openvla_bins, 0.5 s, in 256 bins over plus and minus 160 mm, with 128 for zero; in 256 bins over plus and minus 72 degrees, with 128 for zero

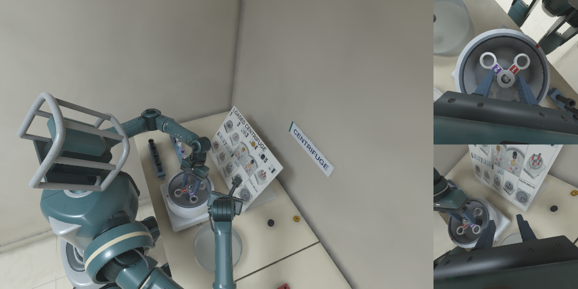R 38 196 915, 9 4 99, 96 26 -10, 46. L -114 180 1059, -25 85 46, -83 -43 35, 48. Base. Camera 1050, 3 -67 -75

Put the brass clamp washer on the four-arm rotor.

202 151 164 125 146 146 106 126 104 112 128 119 119 112 128 128 128
